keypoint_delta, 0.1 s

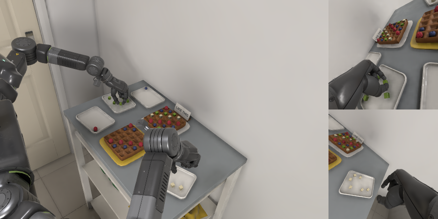R 87 654 516, -1 100 0, 74 0 67, 12, tips 15 27 125, 15 66 126, 6 44 74, -10 40 66, -22 39 60. L -170 802 1019, 0 100 1, -100 0 -5, 2, tips 15 -35 124, 16 -59 126, 6 -44 71, -10 -40 63, -21 -39 56. Base. Camera 827, 4 63 77, 100 -6 0

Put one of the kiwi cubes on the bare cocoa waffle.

R500500500503500503497500497t500500500i500500500m500500500r500500500l500500500 L504478491505500500496500500t500496499i500505499m500500498r500499499l501500499 B500500500
